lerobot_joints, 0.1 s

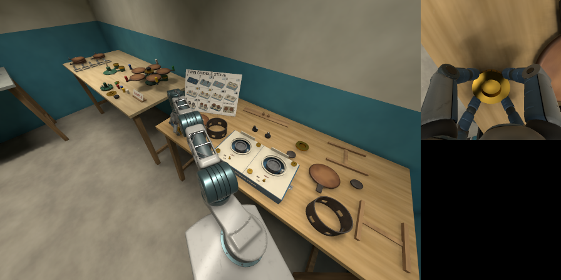R joints -16 11 71 31 -1 77 133, 769 93 21, 1 0 -100, -60 -80 -1, 67, tips 0 -42 156, 43 0 157, 0 44 157, -43 0 157. Torso joints 596. Base. Head -19 48. Camera 15 138 716, 63 -22 -74, -32 -95 0
{"j1.pos": -15.6, "j2.pos": 10.8, "j3.pos": 71.3, "j4.pos": 30.6, "j5.pos": -1.0, "j6.pos": 77.4, "j7.pos": 132.6, "grip.pos": 42, "thumb_x.pos": 0.0, "thumb_y.pos": -42.3, "thumb_z.pos": 156.4, "index_x.pos": 42.9, "index_y.pos": 0.0, "index_z.pos": 156.9, "middle_x.pos": 0.0, "middle_y.pos": 43.6, "middle_z.pos": 156.9, "ring_x.pos": -43.0, "ring_y.pos": 0.0, "ring_z.pos": 157.0, "t1.pos": 595.6, "forward.pos": 0.0, "left.pos": 0.0, "turn_left.pos": 0.0, "pan.pos": -18.9, "tilt.pos": 47.9}

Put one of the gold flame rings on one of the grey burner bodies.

{"j1.pos": -16.1, "j2.pos": 11.6, "j3.pos": 69.1, "j4.pos": 32.1, "j5.pos": -1.1, "j6.pos": 78.1, "j7.pos": 132.4, "grip.pos": 32, "thumb_x.pos": 0.0, "thumb_y.pos": -31.0, "thumb_z.pos": 153.4, "index_x.pos": 23.7, "index_y.pos": 0.0, "index_z.pos": 151.7, "middle_x.pos": 0.0, "middle_y.pos": 24.2, "middle_z.pos": 151.7, "ring_x.pos": -23.7, "ring_y.pos": 0.0, "ring_z.pos": 151.4, "t1.pos": 595.7, "forward.pos": 0.0, "left.pos": 0.0, "turn_left.pos": 0.0, "pan.pos": -19.0, "tilt.pos": 47.9}
